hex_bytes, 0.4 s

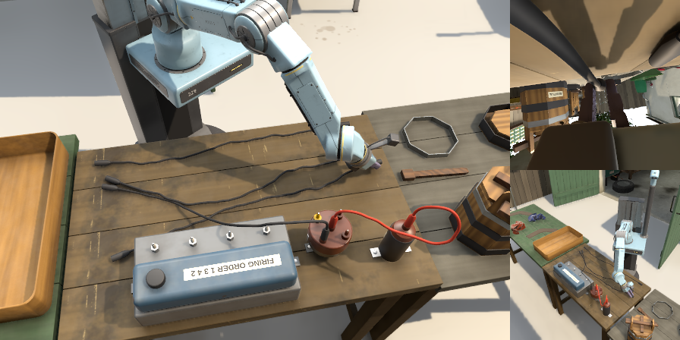R 333 892 652, 66 72 21, -32 2 95, 15. Base. Camera 923, 0 82 58, 100 0 0

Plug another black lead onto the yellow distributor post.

71F7A05AB7F7A625F8FFF800800800
